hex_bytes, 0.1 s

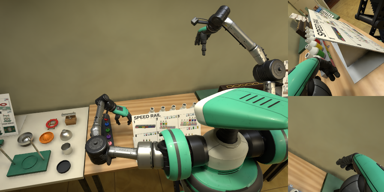R 295 443 890, 0 100 0, -8 0 100, 96, tips 15 -12 123, 21 106 124, 4 106 125, -13 107 122, -28 104 102. L -131 887 755, 1 100 1, -99 1 -12, 43, tips 15 -18 124, 24 -76 125, 6 -76 125, -10 -40 66, -22 -39 60. Base. Camera 1049, 0 66 75, 100 0 0

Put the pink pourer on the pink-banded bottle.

80080080080080080000080080080080080080080080080080080080080080080088C8FB87C7FF7FF8698CD800800800800800800800800800800800800800800800800800800
